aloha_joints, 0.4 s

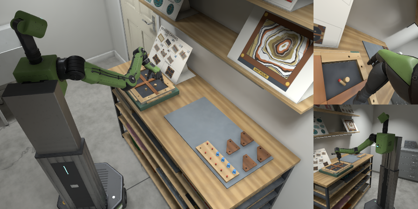R joints 22 44 73 -114 84, 390 -577 118, -23 5 -97, -39 -92 5, 71, tips 15 -12 123, 15 104 124, 6 43 75, -10 40 66. Torso joints 819. Base. Camera -1067 -557 1294, 72 -1 -70, -7 -100 -6
[0.380, 0.766, 1.266, -1.992, 1.470, 0.74, 0.015, -0.012, 0.123, 0.015, 0.104, 0.124, 0.006, 0.043, 0.075, -0.010, 0.040, 0.066, 0.819, 0.000, 0.000, 0.000]

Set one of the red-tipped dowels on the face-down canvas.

[0.378, 0.768, 1.265, -1.990, 1.470, 0.74, 0.015, -0.012, 0.123, 0.015, 0.106, 0.124, 0.006, 0.043, 0.075, -0.010, 0.040, 0.066, 0.819, -0.002, 0.000, 0.035]
